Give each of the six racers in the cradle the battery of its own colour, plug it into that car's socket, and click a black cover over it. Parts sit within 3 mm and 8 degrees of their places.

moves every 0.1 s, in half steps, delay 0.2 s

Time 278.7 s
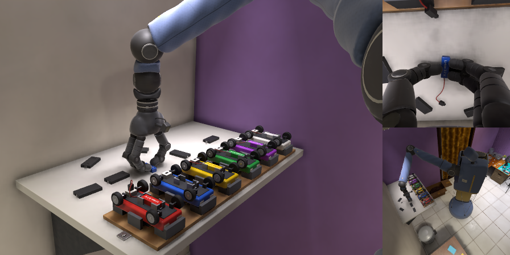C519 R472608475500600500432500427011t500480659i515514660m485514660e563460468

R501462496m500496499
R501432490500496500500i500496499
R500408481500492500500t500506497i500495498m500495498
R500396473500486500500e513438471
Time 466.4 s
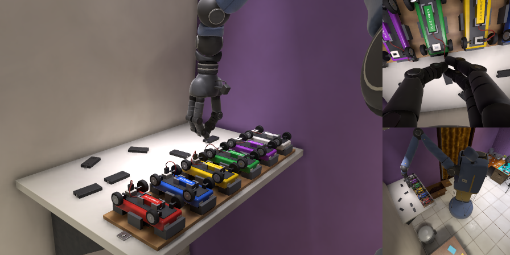C519 R513583487499600499424498436000t500493675i515506678m485505677e587421444

R488536553502482501500t500481501i500519501m500519501
R487544565502478499500t500481501i500518501m500519501
R488540561502478499500t500488500m500513500e448542534
R489530549502482501500t500495500m500506500
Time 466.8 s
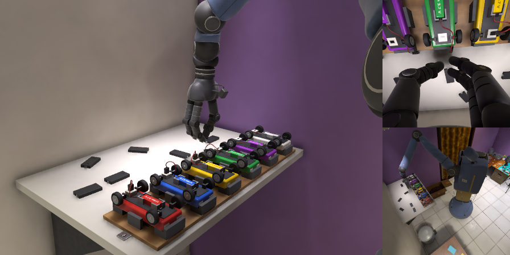C519 R510591499500600499434499425026t500474676i515523679m485523678e580427450

R494514527502488501500
R500504508
Rt500501500i500500499
Ri500499499
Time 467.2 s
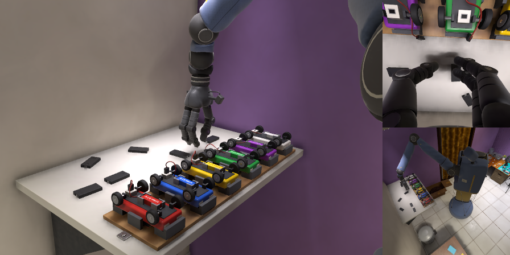C519 R509595505500600499439499421032t500472676i515527679m485526678e575431453

hold
R495496490
R483496474
R469496457
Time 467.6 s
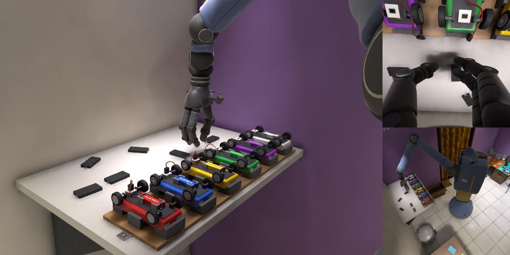C519 R508595503500600499439499421031t500473676i515526678m485526678e574431452

R460498446
R455498440
R459498444
R465498452
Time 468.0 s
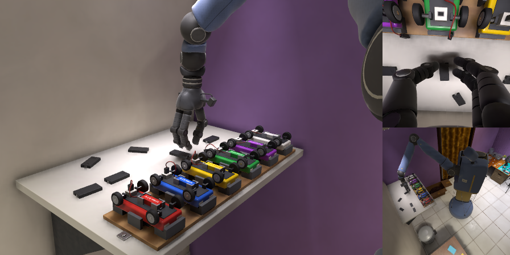C519 R500595494500600500439500421031t500473676i515526678m485526678e572431453

R474498463
R484496476
R495496490
hold
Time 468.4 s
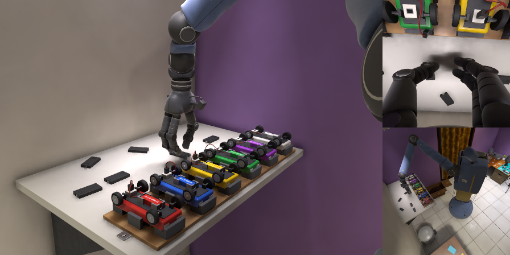C519 R494595486500600500439500421031t500473676i515526678m485526678e570432453

hold
R508492500495496496500t500504500i500496500m500495500
R514488502488492490500e471502500
R519484506483488487500i500496500m500495500
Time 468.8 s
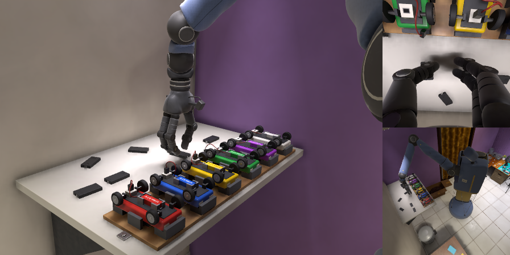C519 R494594486501600499440499420029t500473676i515525678m485526678e570432453

R523482507479484485500t500504500i500496500m500495500
R525478508476482484500t500501500i500500501m500499500
R523480507476484484500t500504499i500497499m500496499
R523480507475484486500t500502501i500498500m500499500
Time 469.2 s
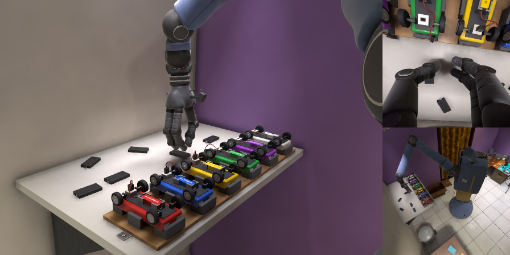C519 R500591487514597482450492414020t500478676i515521678m485520678e561431452

R523482507475484486500t500505499i500495499m500495499
R525480508475486486500t500511496i500490497m500490497
R524482505475486486500t500502500i500498500m500498500
R524482505474486488500t500497502i500502501m500503501
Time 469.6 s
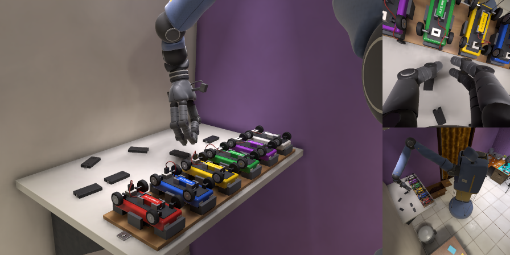C519 R504588489524592469457482411010t500483675i515516677m485515677e548432450

R524482505476486489500
R520486504480488492500m500504501
R514488502485492493500
R508492500493496496500t500499500
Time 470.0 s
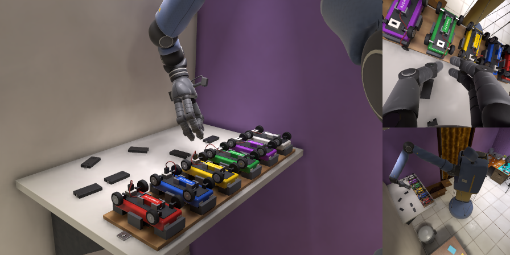C519 R509585490535582456465468412014t500481677i515518678m485518678e532435448

hold
R503496497500500500500
hold
R502500499
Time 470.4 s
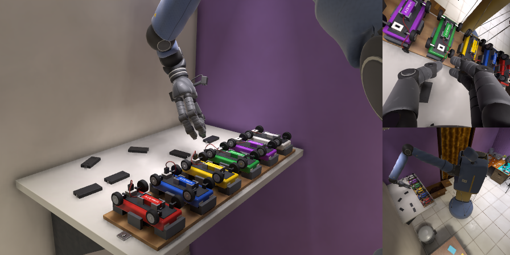C519 R509584490537581454465467412015t500480677i515518678m485518678e528436447

R503516497
R506530495
R508538494
R508536494
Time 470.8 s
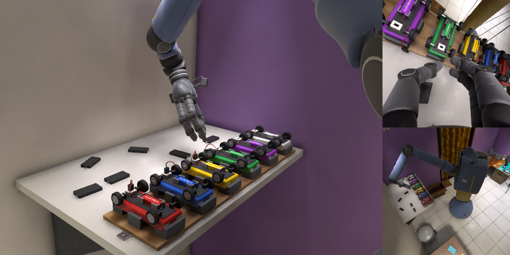C519 R510588490537581454465467412015t500480677i515518678m485518678e528438448

R509530492
R508520488
R510514486
R510512488
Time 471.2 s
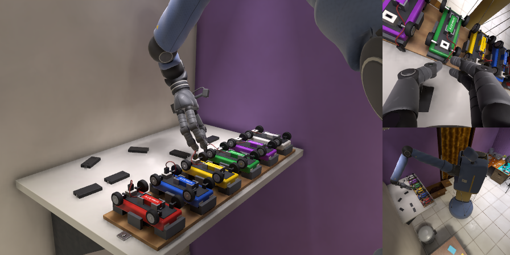C519 R511595488537581454465467412015t500480677i515518678m485518678e529442452

R506506494
hold
Ri500503501
hold
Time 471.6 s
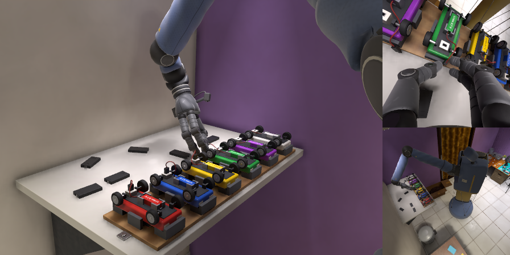C519 R512597488537581454465467412014t500480677i515516677m485518678e530443452

Rt500505500i500499501m500496500
R506498495i500498501m500495500
Rt500505500i500498501
Rt500501500i500502501m500495500
Rm500495500
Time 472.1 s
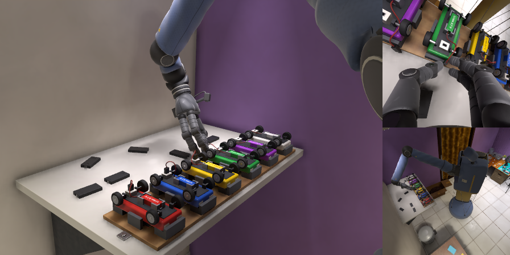C519 R512597487537581454465467412008t500483677i515514677m485515678e531443452

Rt500500499m500495500
Rm500495500
Rt500508497i500496499m500496498
R503496497t500516494i500491497m500492496
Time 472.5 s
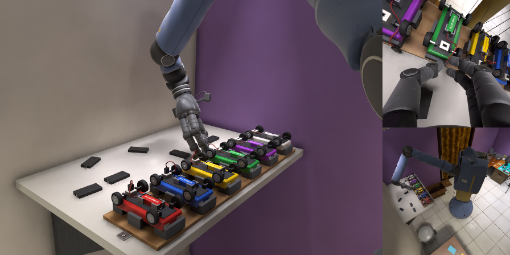C519 R512597487537581454465467412006t500483677i515514677m485509678e531443452

R503488497t500521491i500487495m500489494
R503480497t500518492i500486494
R503482497i500483493
Rt500510495i500490496m500495498
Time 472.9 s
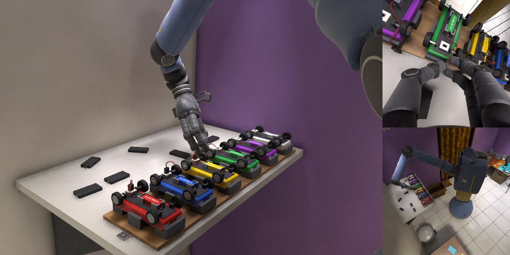C519 R513595487537581454465467412000t500492674i515511676m485502675e531441452

Rt500508497i500496499m500496499
Rt500505498i500498500m500498500
R501496498t500503499i500500501m500500501
R491496501t500502500i500500501
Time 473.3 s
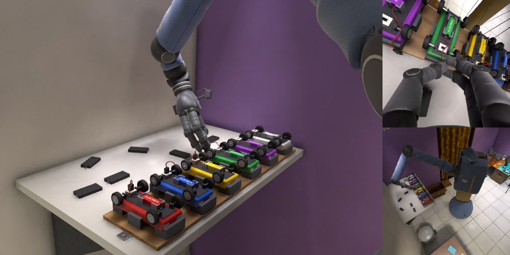C519 R513594487537581454465467412000t500493674i515507675m485504675e531441452

R484498505502502501500t500500501i500501501m500501501
R488500505506504502500t500501500m500500501
R498500501510506503500t500503499i500499500m500498500
Rt500504498i500498499m500497499
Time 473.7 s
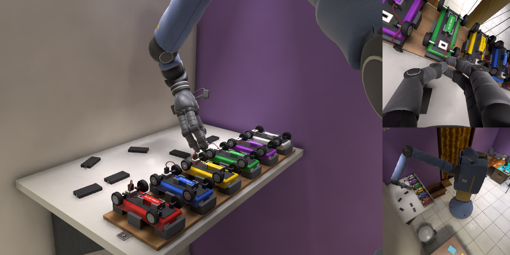C519 R510595488536581455464467412000t500492675i515508677m485505676e531442452

R502496499504502501500t500505498i500497499m500497499
R501496498t500506498i500497499m500496499
Rt500506497i500497499m500496498
Rt500507497i500496499m500495498
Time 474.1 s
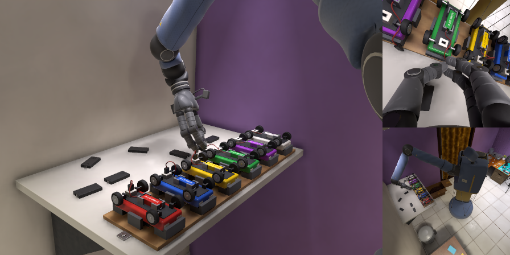C519 R510595489534584457462471412000t500493675i515507676m485504677e534441452

Rt500508497m500494498
Rt500508496i500495498
Rt500509496i500495498m500493497
Rt500510495i500494497m500492496
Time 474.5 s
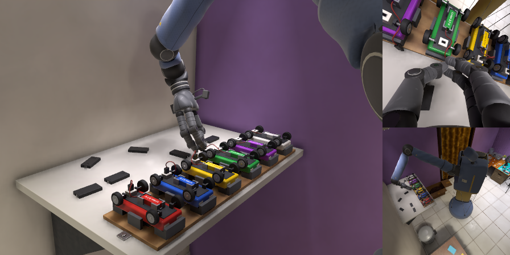C519 R510595489534584457462471412000t500494675i515506676m485504677e534441452

Ri500493497m500491496
Rt500511494m500491496
Rt500512494i500493497m500490496
Ri500492497
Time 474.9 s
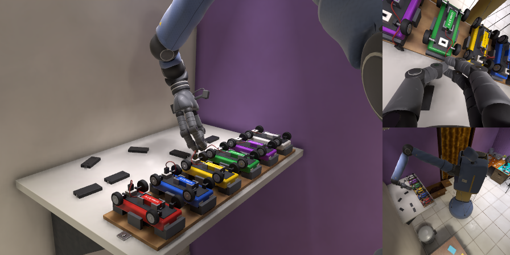C519 R510595489534584457462471412000t500494675i515505676m485504677e534441452

Rt500513493m500489495
R499496502t500511494i500494497m500492496
R492490506t500499498i500504500m500503499
R486488506506502502500t500485501i500516501m500516501
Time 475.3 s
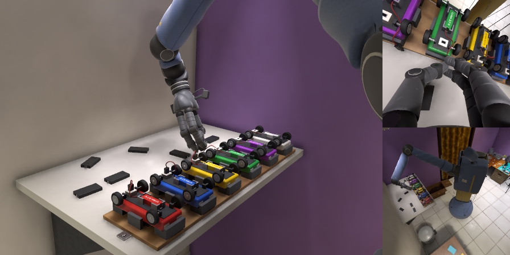C519 R510595489534584457462471412000t500494675i515505676m485503677e534441452

R484492499515508507500t500479502i500520502m500521501
R483496493522512511500m500519502
R485498489526514512500
R481498488528516513500
